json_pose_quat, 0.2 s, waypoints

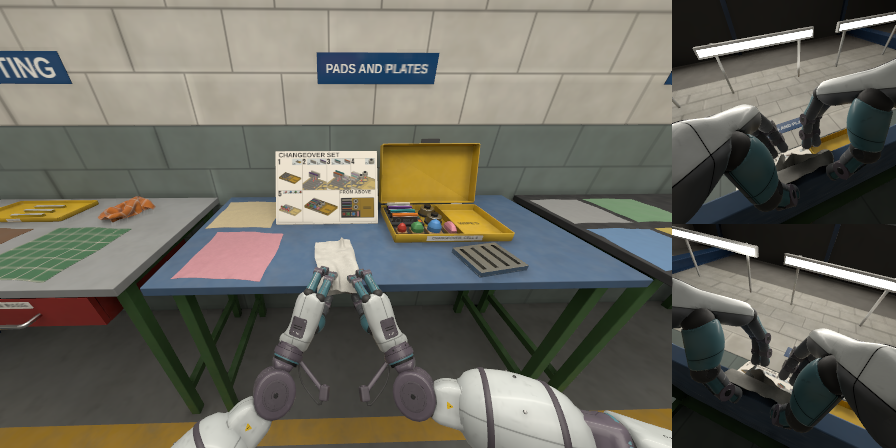R 713 -52 849, 91 37 -18, 16 8 98, 42, tips 21 27 153, 30 88 155, 6 89 155. L 713 19 852, 91 -37 -17, -16 7 -99, 55, tips 21 -21 153, 30 -96 154, 6 -96 154. Base. Camera 257 0 1302, 88 0 -48, 0 -100 0
{"right": {"position": [0.713, -0.052, 0.849], "rotation": [0.361, 0.424, 0.639, 0.531], "gripper": 0.042, "thumb": [0.021, 0.027, 0.153], "index": [0.030, 0.088, 0.155], "middle": [0.006, 0.089, 0.155]}, "left": {"position": [0.713, 0.019, 0.852], "rotation": [0.360, -0.426, 0.636, -0.534], "gripper": 0.055, "thumb": [0.021, -0.021, 0.153], "index": [0.030, -0.096, 0.154], "middle": [0.006, -0.096, 0.154]}, "base": [0.000, 0.000, 0.000]}

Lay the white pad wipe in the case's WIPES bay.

{"right": {"gripper": 0.034, "thumb": [0.021, 0.030, 0.153], "index": [0.030, 0.082, 0.155], "middle": [0.006, 0.084, 0.155]}, "left": {"gripper": 0.049, "thumb": [0.021, -0.024, 0.153], "index": [0.030, -0.092, 0.154], "middle": [0.006, -0.091, 0.154]}}
